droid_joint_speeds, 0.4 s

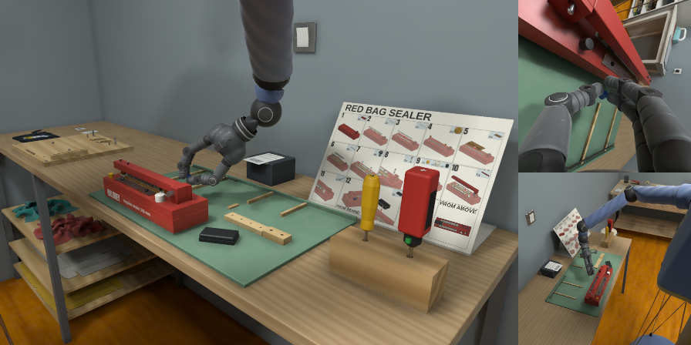R joints 76 26 -109 78 -58 41 16, 658 -18 93, -57 51 -65, -36 56 75, 2, tips 0 -13 177, 15 9 177, -15 14 179. Torso joints 898. Camera 261 -917 406, 54 79 -30, 82 -57 0

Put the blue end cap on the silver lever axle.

[0.31, -0.11, -0.41, 0.14, 0.15, -0.04, -1.42, 1.00, 0.000, 0.000, 0.000, 0.000, -0.003, 0.001, 0.000, -0.002, 0.000, 0.000]
